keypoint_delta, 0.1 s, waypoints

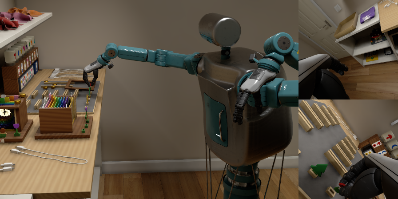R -317 568 2119, -9 98 20, -99 -8 -7, 0, tips 15 39 124, 24 54 125, 6 53 125. L 297 392 1122, 0 100 0, 73 0 68, 96, tips 15 12 123, 21 -106 124, 4 -106 125. Base. Camera 638, 0 30 96, 100 -1 0

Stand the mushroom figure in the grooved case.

R510490490t501515494i498492497m500493496 L501501501501500498499499500 B500501500
